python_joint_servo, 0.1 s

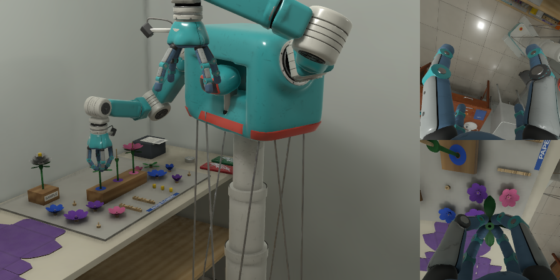R joints 3 40 -10 112 41 -103 -55, 340 -387 982, 1 -1 -100, 20 98 0, 11, tips 0 -12 123, 11 0 123, 0 12 122, -12 0 122. L joints 89 72 -55 99 -71 111 -38, 424 313 1393, 0 0 -100, 0 -100 0, 126, tips 0 73 123, 73 0 123, 0 -73 123, -73 0 123. Torso joints 672. Base. Camera 1009 1225 1590, -55 -78 -29, -82 57 0
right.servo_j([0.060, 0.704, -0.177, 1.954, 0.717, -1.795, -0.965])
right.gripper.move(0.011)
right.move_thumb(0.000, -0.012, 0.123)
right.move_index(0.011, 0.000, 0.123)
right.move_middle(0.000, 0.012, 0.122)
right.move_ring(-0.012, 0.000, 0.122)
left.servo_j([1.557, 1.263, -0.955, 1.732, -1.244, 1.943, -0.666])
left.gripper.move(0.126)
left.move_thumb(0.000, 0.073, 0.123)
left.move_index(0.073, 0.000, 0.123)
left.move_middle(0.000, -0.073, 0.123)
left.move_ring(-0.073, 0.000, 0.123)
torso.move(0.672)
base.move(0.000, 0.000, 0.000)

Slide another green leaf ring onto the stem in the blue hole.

right.servo_j([-0.005, 0.889, -0.128, 2.040, 0.889, -1.758, -0.855])
right.gripper.move(0.000)
right.move_thumb(0.000, -0.009, 0.122)
right.move_index(0.006, 0.000, 0.121)
right.move_middle(0.000, 0.008, 0.120)
right.move_ring(-0.008, 0.000, 0.120)
